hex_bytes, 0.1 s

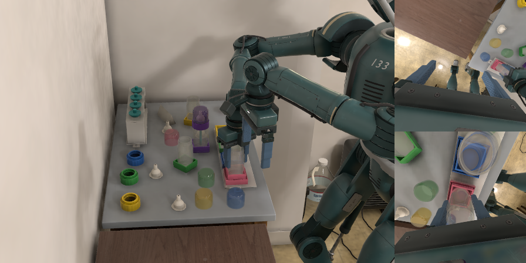R 116 890 1331, 0 100 0, 86 0 51, 51. L 137 671 1051, 0 100 0, -28 0 96, 110. Base. Camera 962, 0 51 86, 100 0 0

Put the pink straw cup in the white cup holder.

7FF80283D800800800A03800800800800800800000800800800
